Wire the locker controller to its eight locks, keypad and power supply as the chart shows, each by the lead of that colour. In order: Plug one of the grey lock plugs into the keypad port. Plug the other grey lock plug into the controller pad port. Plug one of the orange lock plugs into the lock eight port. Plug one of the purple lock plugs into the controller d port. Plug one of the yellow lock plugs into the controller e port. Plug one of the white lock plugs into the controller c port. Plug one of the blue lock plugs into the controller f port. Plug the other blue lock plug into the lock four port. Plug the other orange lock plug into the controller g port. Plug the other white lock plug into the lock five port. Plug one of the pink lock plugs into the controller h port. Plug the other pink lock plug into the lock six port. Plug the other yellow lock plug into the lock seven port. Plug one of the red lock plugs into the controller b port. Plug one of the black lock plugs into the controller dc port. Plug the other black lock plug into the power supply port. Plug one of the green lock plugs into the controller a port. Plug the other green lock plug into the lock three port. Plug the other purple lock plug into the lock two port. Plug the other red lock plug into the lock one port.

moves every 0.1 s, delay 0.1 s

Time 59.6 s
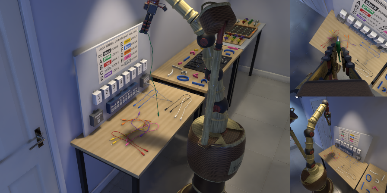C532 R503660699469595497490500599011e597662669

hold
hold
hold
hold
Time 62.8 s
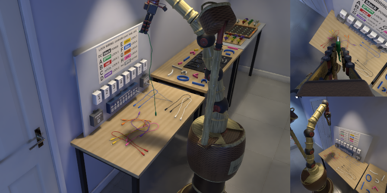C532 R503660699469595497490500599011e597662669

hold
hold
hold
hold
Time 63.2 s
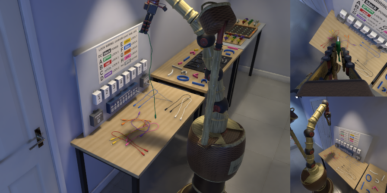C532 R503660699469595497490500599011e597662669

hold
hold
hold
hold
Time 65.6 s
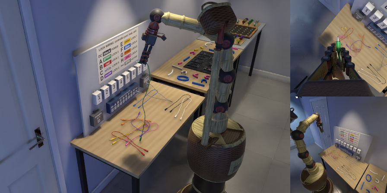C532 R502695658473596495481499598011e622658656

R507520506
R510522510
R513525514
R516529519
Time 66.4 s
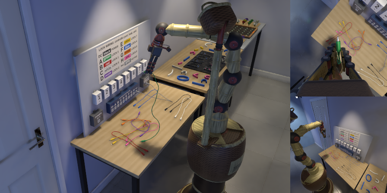C532 R514720675473596493479500598011e635659654

R528535543501497499500
R528535543502497499500
R528535543502496498500
R529535542502496498500
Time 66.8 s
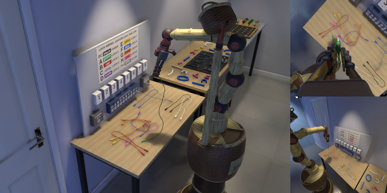C532 R526736693474596492473500596011e637660651

R528535543502497498500
R529535543502497498500
R529535543501497498500
R528535543501496498500
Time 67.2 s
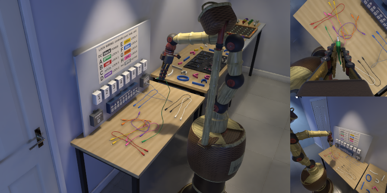C532 R539753713476597491468501595011e633661652

R529536542502496498500
R531539536502493498500e484500516
R534542526503490497500e486500515
R537546510504486496500e492502510
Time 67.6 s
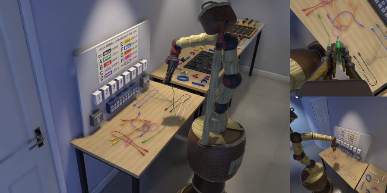C532 R549768726479597490459500591011e626661658

R537547495504482495500e496504504
R532548481504480495500e498504501
R523547472504481495500e498504501
R508547464504484495500e495504503
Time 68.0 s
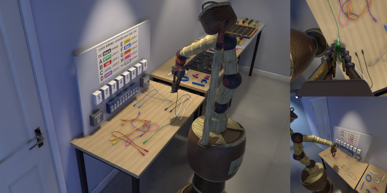C532 R562789720488599491437499577011e626663658

R495544461503487497500e491505508
R485542459502490498500
R481540458501493499500
R479539457500493500500
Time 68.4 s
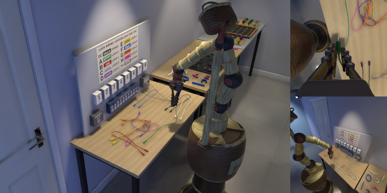C532 R557808703495600494425500566011e620665662

R479538457500493501500
R480538457500494500500
R479538457500494500500
R478539457500494501500
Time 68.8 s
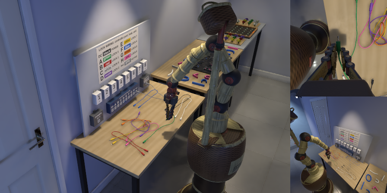C532 R548825685497600495419500559011e606670665

R478540458500494501500
R478540459500495501500
R478540461500497501500
R479539466
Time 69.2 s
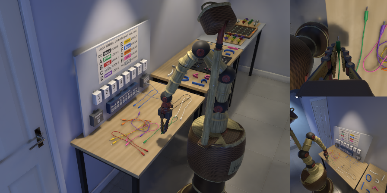C532 R539842668498600497415500553011e585679663

R481537472
R485530481
R491521488499500501514
R497510495
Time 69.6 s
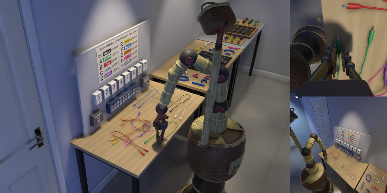C532 R532856659498600497415500552011e571689659

hold
R500498500
hold
hold
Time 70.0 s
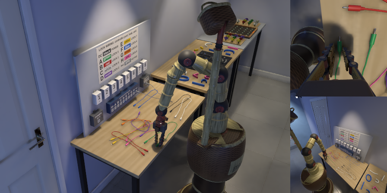C532 R532857659497600496415499552025e570689659

hold
hold
R501480500
R500462502500502500540
R495449508501508500540
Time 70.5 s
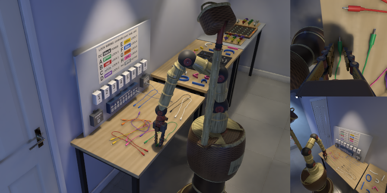C532 R531850659497600496415499553025e576684659

R491449516501516499540
R483456525502525497540
R478467532503532496540
R476474534503535496540
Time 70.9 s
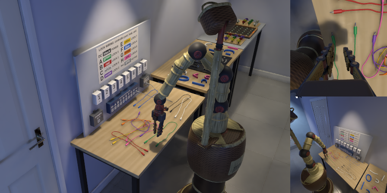C532 R527833666498600499432500573032e584676661

R477475534503535496540
R478474534502535496540
R479474534502535496540
R478474534501535496540
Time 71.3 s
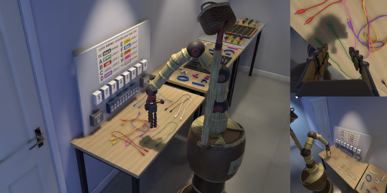C532 R516823681504600501477500597066e582676666

R478474533501535495540
R478475533500534495540
R478476532500533496540
R482478528500529497535
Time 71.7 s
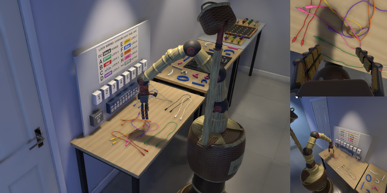C532 R506813695511599497527500596102e576678673

R486482522500523498500
R493489512500513499500
hold
hold
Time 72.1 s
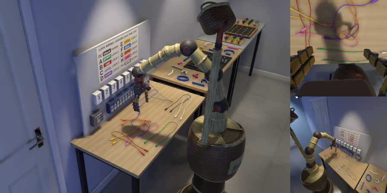C532 R501808703512599493553500585132e574679676

hold
hold
hold
R487506512501494502460
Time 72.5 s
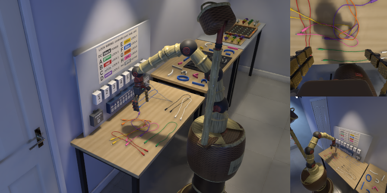C532 R501808702512599493552499585132e574679676

R472513525502488505460
R461520534503485507460
R457522538503483508500
R456523539503482509500
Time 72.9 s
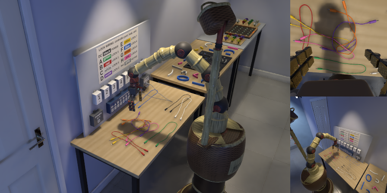C532 R484817717505600498531500595125e563688682

R457522538503482510460
R462518534502484509460
R470514528502487508460
R483507516502492505460
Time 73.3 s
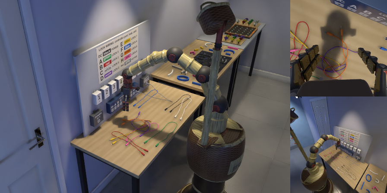C532 R469824729496600500512501599095e554699690

R496501505501497503460
R501497500501500502460
R502497500500500501460
R501498500500500500460
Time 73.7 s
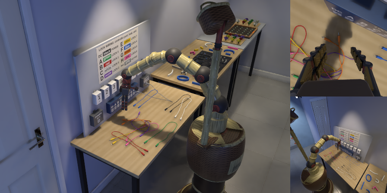C532 R468825730493600500509500600058e554700691

R501499501500500500467
hold
hold
R502498499
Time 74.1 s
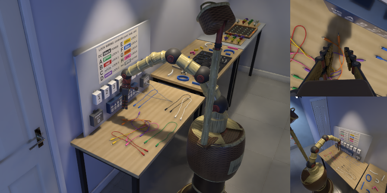C532 R468825731493600500509500600025e554700691

hold
hold
R495513501500500500495
R489529501
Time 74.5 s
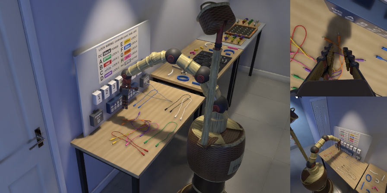C532 R467827731493600500509500600025e552701692

R485543501500499500500
R484545502
R488545501
R493541501501500502500
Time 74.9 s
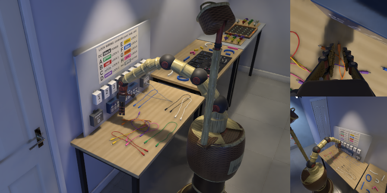C532 R460846731494600500508501600020e543715695

R498532500
R500522500
R500509500
hold
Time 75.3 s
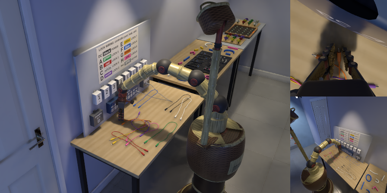C532 R459857731493600501508500600020e540722696

hold
R502498500500500500494
hold
hold
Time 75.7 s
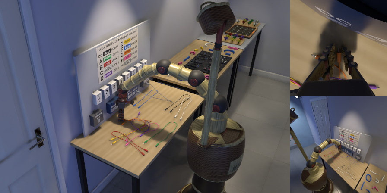C532 R460857731493600501508500600020e540722696

hold
hold
hold
R502498499
R507498499
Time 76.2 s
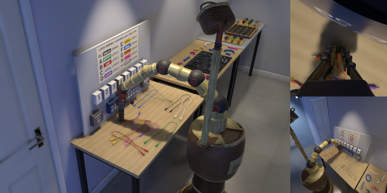C532 R460857731493600501508500600014e540722696

R512498499
R515498499
R515498499
R514497499
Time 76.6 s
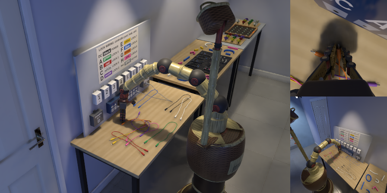C532 R464857731493600501508500600014e542719696

R514499499
R510500499
R505502500
R501501500
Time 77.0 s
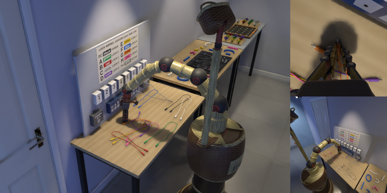C532 R468857731493600501508500600014e544717696

hold
hold
hold
hold
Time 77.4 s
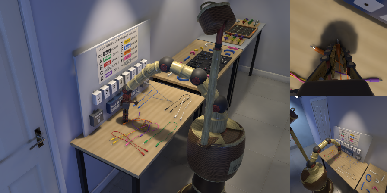C532 R468858731493600501508500600014e544718696

hold
R503500499
R505500499500500501486
hold
hold
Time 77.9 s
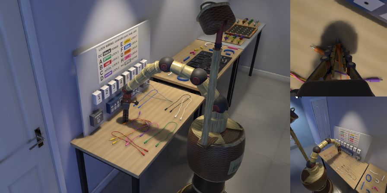C532 R468858731492600500508500600013e544717696

hold
hold
hold
hold
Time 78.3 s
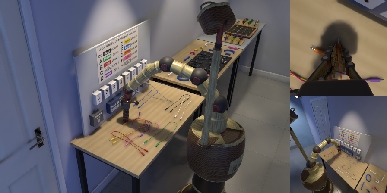C532 R469858730492600500508500600011e544717696

hold
hold
hold
R506482500
R511463499
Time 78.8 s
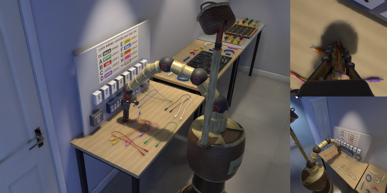C532 R469856730493600500508500600011e545715696

R516443497
R522437494500499501500
R524434494
R525435494500500501500
